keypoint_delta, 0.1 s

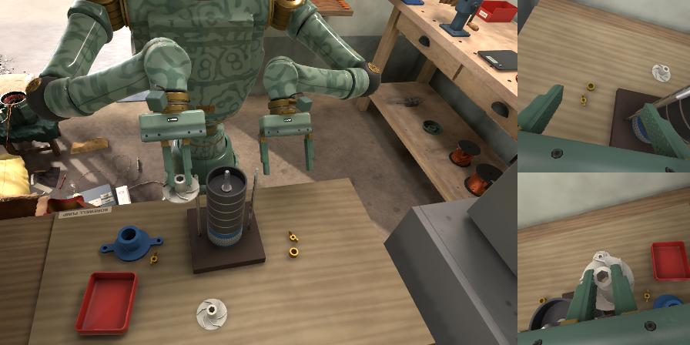R -99 467 389, 17 71 -68, -97 1 -23, 18. L 123 547 511, 16 70 -70, -97 -1 -23, 94. Base. Camera 782, 7 74 67, 100 -10 0

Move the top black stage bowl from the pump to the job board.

R467527469483499495518499503 L457468506500501502500501502 B500500500
